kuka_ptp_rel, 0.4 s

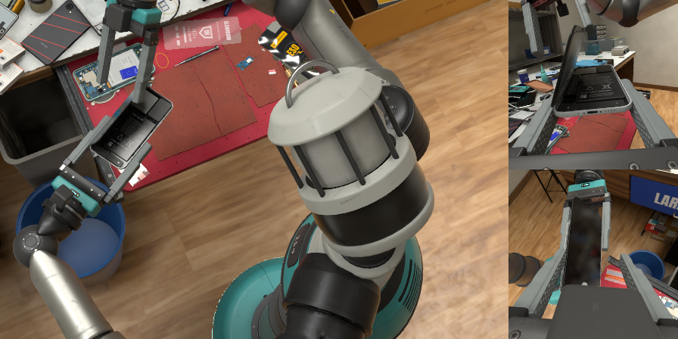R joints 56 48 -32 86 106 -99 -32, 431 -164 327, -5 70 -71, 91 -26 -32, 70. L joints 46 20 -54 68 138 -69 88, 406 -107 261, -25 -97 2, -97 25 0, 71. Torso joints 231. Camera 125 295 1439, 5 -34 -94, -94 -34 7

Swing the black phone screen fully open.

R: PTP_REL {A1 -0.08, A2 -2.54, A3 2.03, A4 -10.93, A5 3.64, A6 0.02, A7 -3.57}
L: GRIP(61.4)
